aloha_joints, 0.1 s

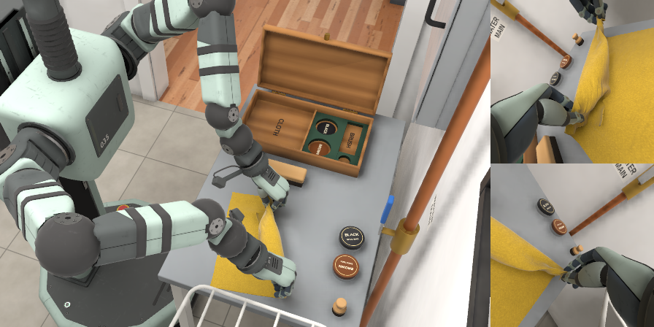R joints 123 35 50 102 43 9 -36, 572 -173 67, 0 -1 -100, 98 19 0, 0, tips 14 38 105, 18 50 105, 3 40 105, -11 40 103. L joints 132 -2 41 111 36 11 7, 499 16 40, -1 1 -100, -99 15 1, 0, tips 11 -31 106, 17 -42 106, 3 -40 106, -11 -39 102. Torso joints 590. Base. Camera 659 -640 1049, -20 59 -78, 94 33 1
[2.308, -0.038, 0.709, 1.931, 0.636, 0.195, 0.130, 0.00, 0.011, -0.031, 0.106, 0.017, -0.042, 0.106, 0.003, -0.040, 0.106, -0.011, -0.039, 0.102, 2.138, 0.615, 0.874, 1.785, 0.752, 0.156, -0.634, 0.00, 0.014, 0.038, 0.105, 0.018, 0.050, 0.105, 0.003, 0.040, 0.105, -0.011, 0.040, 0.103, 0.590, 0.000, 0.000, 0.000]

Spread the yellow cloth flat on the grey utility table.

[2.271, -0.044, 0.687, 1.879, 0.616, 0.195, 0.098, 0.00, 0.014, -0.048, 0.101, 0.017, -0.033, 0.102, 0.004, -0.035, 0.104, -0.011, -0.039, 0.102, 2.051, 0.564, 0.855, 1.654, 0.677, 0.147, -0.688, 0.00, 0.014, 0.049, 0.101, 0.018, 0.044, 0.103, 0.004, 0.039, 0.104, -0.011, 0.040, 0.103, 0.590, 0.000, 0.000, 0.000]
